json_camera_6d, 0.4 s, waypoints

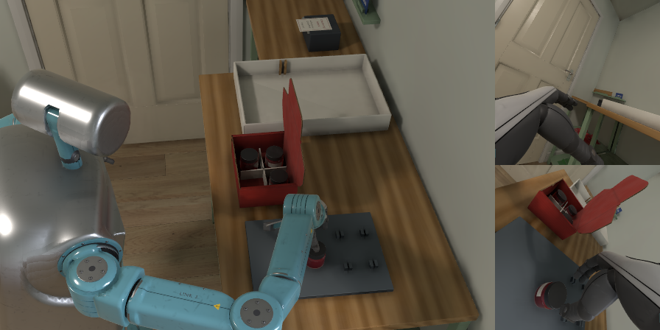R 170 170 1421, 24 75 62, 23 -66 71, 54, tips 15 12 124, 21 81 125, 4 82 125. L -422 -67 1835, 97 7 23, 1 95 -32, 96, tips 15 12 123, 21 -106 124, 4 -106 125. Base. Camera 2049, 1 -68 -73
{"right": {"position": [0.170, 0.170, 1.421], "rotation": [-0.943, 0.029, 0.332, 0.230, -0.664, 0.712], "gripper": 0.054, "thumb": [0.015, 0.012, 0.124], "index": [0.021, 0.081, 0.125], "middle": [0.004, 0.082, 0.125]}, "left": {"position": [-0.422, -0.067, 1.835], "rotation": [0.244, -0.310, -0.919, 0.009, 0.948, -0.317], "gripper": 0.096, "thumb": [0.015, 0.012, 0.123], "index": [0.021, -0.106, 0.124], "middle": [0.004, -0.106, 0.125]}, "base": [0.000, 0.000, 0.000]}

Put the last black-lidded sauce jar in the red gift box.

{"right": {"position": [0.173, 0.171, 1.420], "rotation": [-0.941, 0.024, 0.339, 0.239, -0.662, 0.710], "gripper": 0.056, "thumb": [0.015, 0.012, 0.124], "index": [0.021, 0.083, 0.125], "middle": [0.005, 0.083, 0.125]}, "left": {"position": [-0.422, -0.067, 1.835], "rotation": [0.244, -0.310, -0.919, 0.009, 0.948, -0.317], "gripper": 0.096, "thumb": [0.015, 0.012, 0.123], "index": [0.021, -0.106, 0.124], "middle": [0.004, -0.106, 0.125]}, "base": [0.000, 0.000, 0.000]}
